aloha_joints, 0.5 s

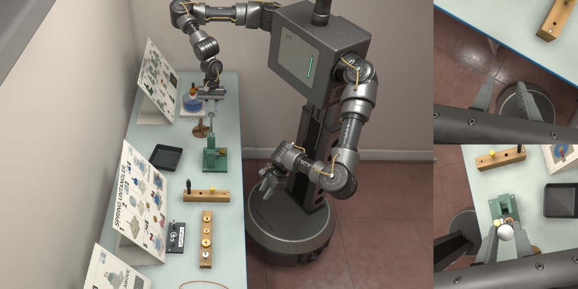R joints 92 38 -104 132 -62 -18 -59, 428 -160 269, 18 28 -94, 85 -53 0, 25. L joints 57 39 -98 122 -63 -55 144, 389 203 94, 34 -9 -94, -27 -96 0, 36. Torso joints 857. Base. Camera 1102 979 1404, -37 -60 -71, -85 52 1
[0.989, 0.682, -1.715, 2.132, -1.104, -0.965, 2.517, 0.32, 1.607, 0.665, -1.818, 2.303, -1.090, -0.321, -1.027, 0.23, 0.857, 0.000, 0.000, 0.000]

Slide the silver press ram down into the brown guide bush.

[0.989, 0.682, -1.715, 2.134, -1.105, -0.966, 2.519, 0.32, 1.548, 0.662, -1.828, 2.261, -1.066, -0.351, -1.090, 0.01, 0.857, 0.000, 0.000, 0.000]
